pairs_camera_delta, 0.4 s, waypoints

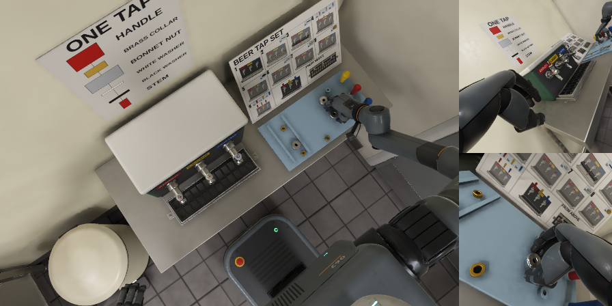R 382 -144 1335, 0 18 98, -58 -80 15, 36, tips 17 21 123, 26 73 125, 6 73 125, -13 40 67. L -261 413 1070, 6 -36 93, -6 93 36, 22, tips 17 -27 123, 25 -66 124, 6 -66 125, -14 -66 121. Base. Camera 2107, 0 -19 -98

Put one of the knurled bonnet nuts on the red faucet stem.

R: position x=+0 y=+0 z=+0 grip=-9 thumb thumb_x=+0 thumb_y=+4 thumb_z=+1 index index_x=+0 index_y=-5 index_z=+0 middle middle_x=+0 middle_y=-6 middle_z=+0 ring ring_x=+0 ring_y=+0 ring_z=+0 | L: position x=+0 y=+0 z=+0 grip=+1 thumb thumb_x=+0 thumb_y=+1 thumb_z=+0 index index_x=+0 index_y=+0 index_z=+0 middle middle_x=+0 middle_y=+0 middle_z=+0 ring ring_x=+0 ring_y=+0 ring_z=+0 | base forward=+0 left=+0 turn_left=+0.0
